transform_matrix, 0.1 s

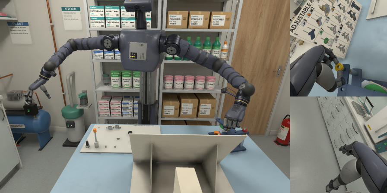R 475 -541 185, 0 0 -100, 91 -42 0, 96, tips 15 -12 123, 21 106 124, 4 106 125, -13 107 122, -28 104 102. L 364 587 141, 1 -1 -100, -89 45 -1, 9, tips 18 -30 107, 18 -63 108, 6 -45 64, -10 -42 58, -22 -41 52. Base. Camera 1217 436 615, -88 -30 -37, -33 94 1
right matrix: 0.424 0.906 0.002 0.475 0.906 -0.424 -0.002 -0.541 -0.001 0.003 -1.000 0.185; gripper: 0.096; thumb: 0.015 -0.012 0.123; index: 0.021 0.106 0.124; middle: 0.004 0.106 0.125; ring: -0.013 0.107 0.122; little: -0.028 0.104 0.102
left matrix: -0.446 -0.895 0.008 0.364 -0.895 0.446 -0.005 0.587 0.001 -0.010 -1.000 0.141; gripper: 0.009; thumb: 0.018 -0.030 0.107; index: 0.018 -0.063 0.108; middle: 0.006 -0.045 0.064; ring: -0.010 -0.042 0.058; little: -0.022 -0.041 0.052
base: 0.000 0.000 0.000

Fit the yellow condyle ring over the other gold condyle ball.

right matrix: 0.424 0.906 0.002 0.475 0.906 -0.424 -0.002 -0.541 -0.001 0.002 -1.000 0.185
left matrix: -0.446 -0.895 0.018 0.365 -0.895 0.446 0.001 0.586 -0.009 -0.016 -1.000 0.137; gripper: 0.000; thumb: 0.018 -0.032 0.105; index: 0.019 -0.058 0.106; little: -0.021 -0.040 0.052
